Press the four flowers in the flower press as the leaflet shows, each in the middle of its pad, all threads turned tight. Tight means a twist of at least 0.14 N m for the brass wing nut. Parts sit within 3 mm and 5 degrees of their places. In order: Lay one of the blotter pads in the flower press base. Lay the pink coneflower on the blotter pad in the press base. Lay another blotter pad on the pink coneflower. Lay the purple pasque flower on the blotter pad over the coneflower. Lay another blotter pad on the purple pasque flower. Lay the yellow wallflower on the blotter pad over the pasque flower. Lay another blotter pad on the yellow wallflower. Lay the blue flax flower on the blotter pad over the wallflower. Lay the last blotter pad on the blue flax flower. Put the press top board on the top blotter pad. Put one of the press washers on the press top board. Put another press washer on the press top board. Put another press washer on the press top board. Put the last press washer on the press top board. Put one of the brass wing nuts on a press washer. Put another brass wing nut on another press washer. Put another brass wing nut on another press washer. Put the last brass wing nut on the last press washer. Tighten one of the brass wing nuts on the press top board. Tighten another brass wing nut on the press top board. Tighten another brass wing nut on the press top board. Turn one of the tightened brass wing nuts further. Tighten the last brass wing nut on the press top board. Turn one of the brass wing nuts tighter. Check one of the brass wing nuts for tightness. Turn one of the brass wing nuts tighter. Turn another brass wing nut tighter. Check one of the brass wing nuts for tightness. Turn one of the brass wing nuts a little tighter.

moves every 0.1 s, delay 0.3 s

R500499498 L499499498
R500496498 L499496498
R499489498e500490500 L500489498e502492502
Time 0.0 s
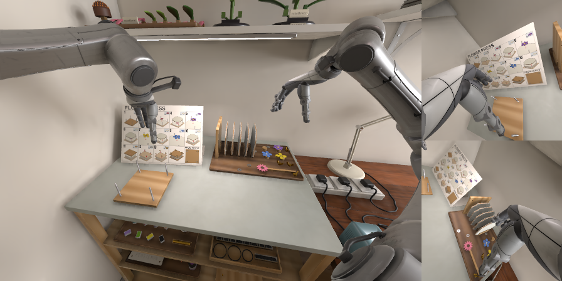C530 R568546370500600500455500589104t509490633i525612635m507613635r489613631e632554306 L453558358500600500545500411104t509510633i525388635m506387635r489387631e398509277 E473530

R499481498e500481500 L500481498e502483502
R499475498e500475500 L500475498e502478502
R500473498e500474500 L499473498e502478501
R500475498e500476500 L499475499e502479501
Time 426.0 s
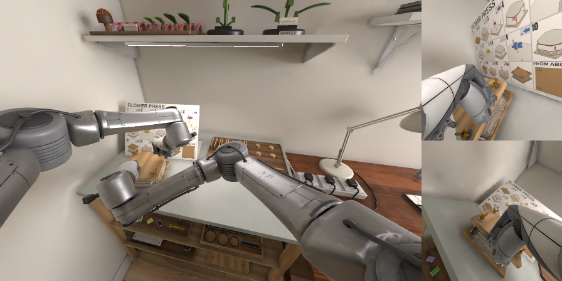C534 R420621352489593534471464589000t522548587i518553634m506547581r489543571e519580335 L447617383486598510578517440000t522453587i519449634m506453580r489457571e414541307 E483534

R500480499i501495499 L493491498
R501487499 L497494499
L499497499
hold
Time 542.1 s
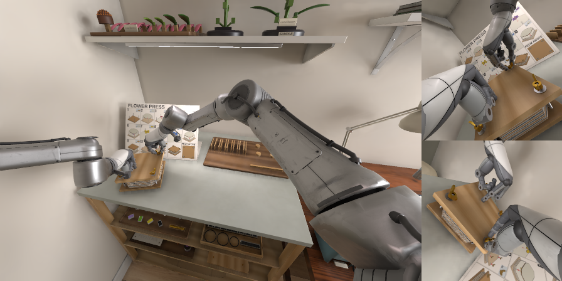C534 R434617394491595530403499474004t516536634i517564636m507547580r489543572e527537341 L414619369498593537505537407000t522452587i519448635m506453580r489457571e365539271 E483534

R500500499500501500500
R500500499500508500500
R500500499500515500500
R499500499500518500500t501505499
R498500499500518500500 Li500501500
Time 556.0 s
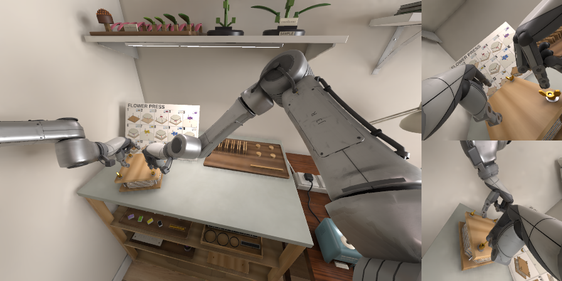C534 R440611360468593517417464543000t522548587i519552635m506547580r489543571e548521340 L414609374508593535480536409059t510499635i516394636m506453580r489457571e368525270 E483534

L501497499500498500500t501495500i500505500
R501498500 L501496499499495500500t502491501i500508501
R501498501500499501500 L501493500499491499500t502490501i500509500
R501498502 L500490501499488498500t502489500i500510500e503500504
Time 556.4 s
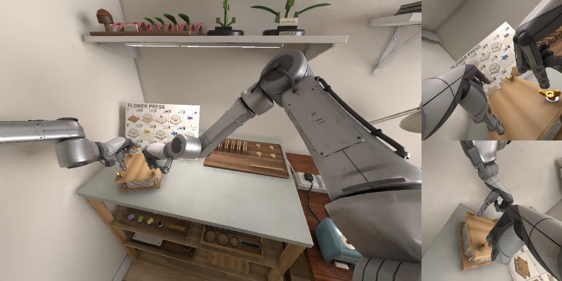C534 R440611360468593517417464543000t522548587i519552635m506547580r489543571e548521340 L414609374508593535480536409071t509509633i516390635m506453580r489457571e368525270 E483534

R501498503501499501500 L499489501498484498500t502489500i500511500
R501497504501498502500 L499487502497482498500t502490500i500510500
R501497505501498502500 L498487503497481497500t502490500i500511500
R501497506501498502500 L498488504497481497500t502490500i500511500
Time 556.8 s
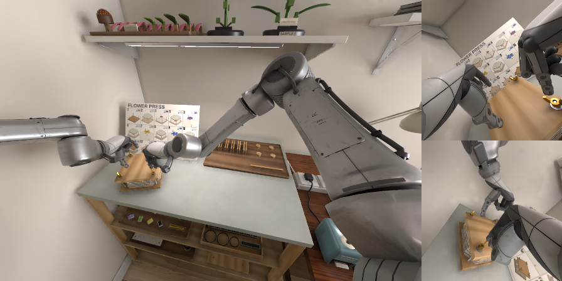C534 R440610361467593516417463542000t522548587i519552635m506547580r489543571e549522340 L414606374505594534492535407053t511497634i517401636m506453580r489457571e368525269 E483534

R500497506501498503500 L497489504497481498500t502490500i500511500
R500497508501497503500 L496489505497482498500t501492500i499511500
R500497510501497503500 L495489506497482497500t501493500i499511500
R500497510501496504500 L495491506497481497500t501493500i500511500
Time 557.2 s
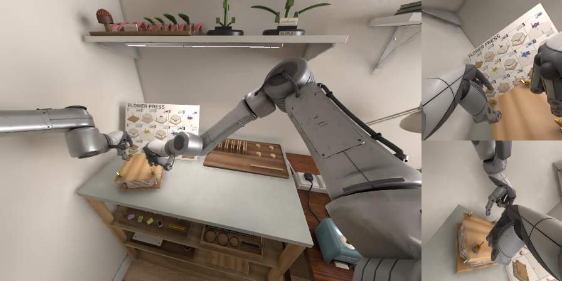C534 R439609363464592517417461539000t522548587i519552635m506547580r489543571e552526341 L412602376501595531519530407034t513484634i517415636m506453580r489457571e370523272 E483534

R500497510502496504500 L494493507497481498500t501491500i500507499
R501497512502496504500 L494494508497481498500t502490500i501507499
R500497511501496504500 L494496509497481497500t500496500i500502499
R500498511501496504500 L494498509497482497500t500493498i502512497m500500499r500499499
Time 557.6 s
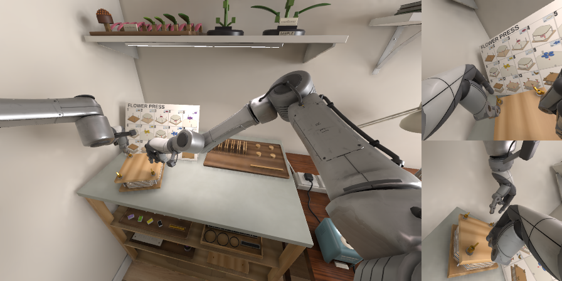C534 R439608367460590516417456535000t522548587i519552635m506547580r489543571e557534343 L410598378497596526545525414018t514475634i516428636m506453580r489457571e375521277 E483534

R500498511501496504500 L493501509497482497500t500501500i500500501m500499500r500499500
R500499512501496504500 L493503508497481497500t501498500i500501501m500499500
R500500511501496503500 L494505507496481498500t500499501m500500501r500500501
R500500510501497503500 L495507507496482498500t500498500i500501500
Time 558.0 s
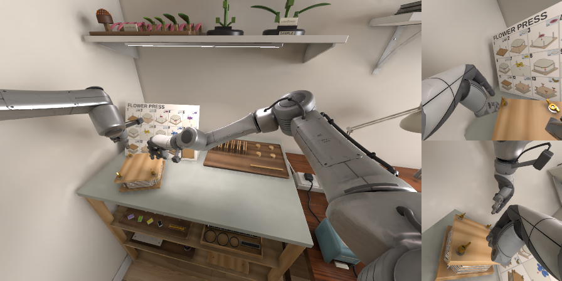C534 R438608372454588516417452529000t522548587i519552635m506547580r489543571e563546345 L406597382495598521568519429006t516466634i517435634m507453580r489457571e381522283 E483534

R500500508501497503500 L495508507496482497500t501486496i502515495m500501498r500500498
R500501507501497503500 L495509506497481497500t500500501i500499500m500500499r500501500
R499501506501498503500 L496510505497482498500t500496499i500504499
R500500506501498502500 L497511505496482498500t499505502i499492502m500500501r500500501
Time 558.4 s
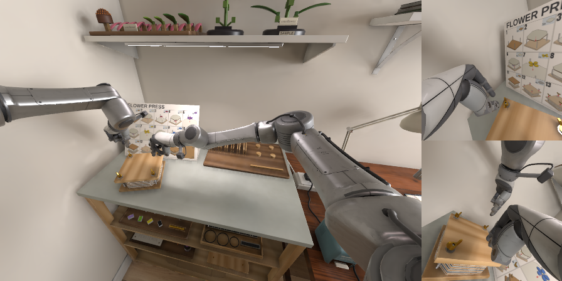C534 R438608377450585514418448524000t522548587i519552635m506547580r489543571e566560344 L404599385495599514585512449004t516464634i517436635m507453581r489456571e389525290 E483534

R500500505501498502500 L498511504496483498500
R500501504 L499510503497484498500
R500501503500499501500 L499508502498486498500
R500499501500499501500 L499508501498488498500
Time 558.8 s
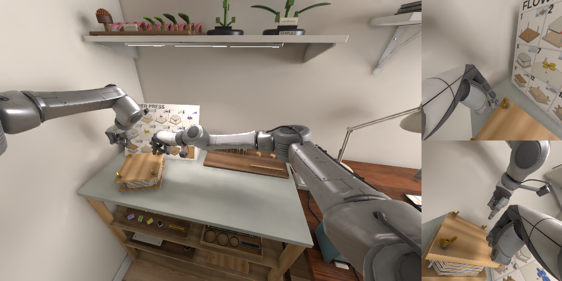C534 R438608381446583513419445520000t522548587i519552635m506547580r489543571e566570343 L402604388496600507596506473000t517460633i518441634m507453580r489457571e398532298 E483534

R500500500501499501500 L499507500498490498500
R500500501e494514498 L499505499498492499500
Re495512498 L499502499499495500500
L500501499499497500500
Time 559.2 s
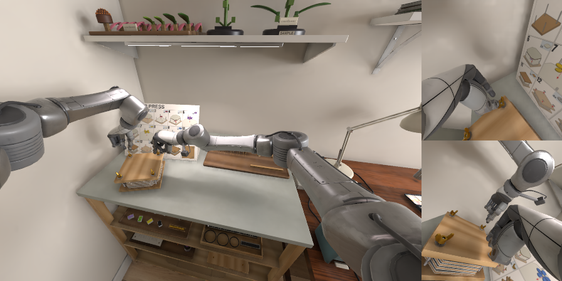C534 R438609383445582512420443519000t522548587i519552635m506547580r489543571e566575342 L401608389499600502600501494002t516463634i517436635m507453580r489456571e406538303 E483534

hold
hold
hold
R499499499500499500500
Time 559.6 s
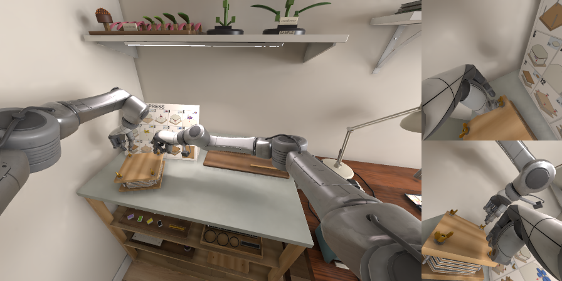C534 R438609383444582513420443518000t522548587i519552635m506547580r489543571e565578341 L401609389500600500600500503002t516463634i517436635m507453580r489456571e410541305 E483534

hold
R500499499
hold
hold
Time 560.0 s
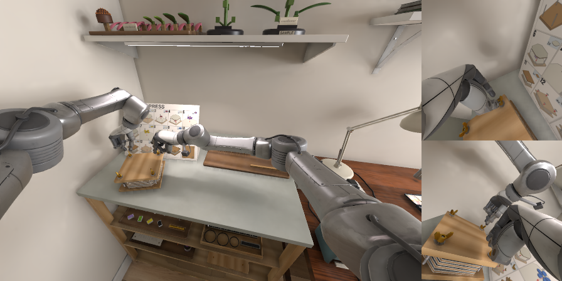C534 R437609383444582512420443517000t522548587i519552635m506547580r489543571e565578341 L401609390500600499600500503002t516463634i517436635m507453580r489456571e411542306 E483534

hold
hold
R499499498 L499499497
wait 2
L500499498
hold
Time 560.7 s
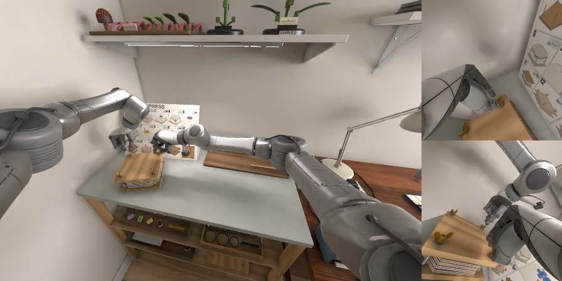C534 R437609383444582512420443517000t522548587i519552635m506547580r489543571e565578341 L401609389500600499600500503002t516463634i517436635m507453580r489456571e410542305 E483534

L500500498
R501505499 L501503498501499500500
R501511499 L501507499
R501515498 L501510499
R501515498 L501510498
